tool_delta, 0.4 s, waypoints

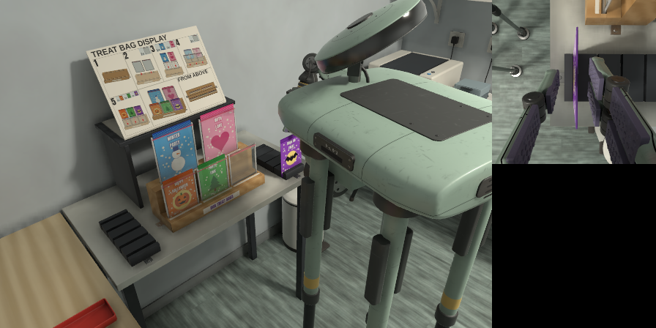R 135 669 1300, -33 91 -27, -64 0 77, 30. Base. Camera 862, -3 53 85, 100 6 0

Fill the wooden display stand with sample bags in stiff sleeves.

R493500513499500500470 B500500500
